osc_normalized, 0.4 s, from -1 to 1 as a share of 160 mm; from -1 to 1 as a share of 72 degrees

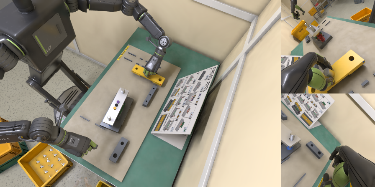R 481 -332 182, 0 0 -100, 98 20 0, 26, tips 16 19 107, 17 75 108, 6 44 74, -10 40 66, -21 39 59. L 532 229 66, 0 0 -100, 15 99 0, 16, tips 15 -31 124, 24 -62 125, 6 -61 126, -10 -42 56, -22 -42 51. Base. Camera 719 -380 972, -16 44 -88, 89 46 7

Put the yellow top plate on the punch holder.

[0.000, 0.000, 0.000, 0.000, 0.000, 0.000, 0.46, 0.000, 0.000, 0.000, 0.000, 0.000, 0.000, 0.000, 0.000, 0.000, 0.000, 0.000, 0.000, 0.000, 0.000, 0.000, 0.003, -0.001, 0.057, 0.000, 0.001, 0.021, 0.98, 0.000, 0.000, 0.000, 0.000, 0.000, 0.000, 0.000, 0.000, 0.000, 0.000, 0.000, 0.000, 0.000, 0.000, 0.000, 0.000, 0.000, 0.000]
